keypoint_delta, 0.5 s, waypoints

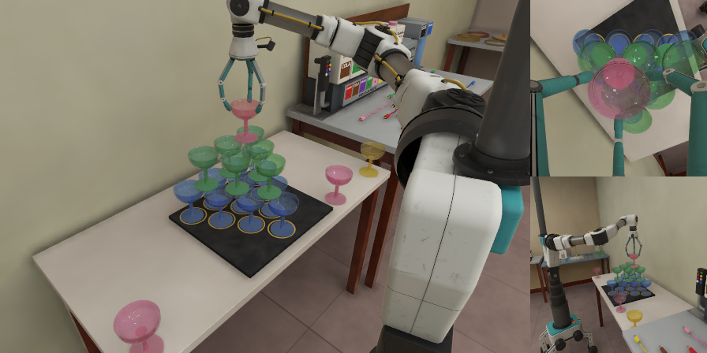R -58 417 1033, 0 100 0, -21 0 -98, 84, tips 0 -47 199, 43 25 199, -42 24 199. Base. Camera 771, 0 55 84, 100 0 0

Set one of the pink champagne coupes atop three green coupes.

R500505500497500485503500513t500500500i500499500m500499500 B500501500
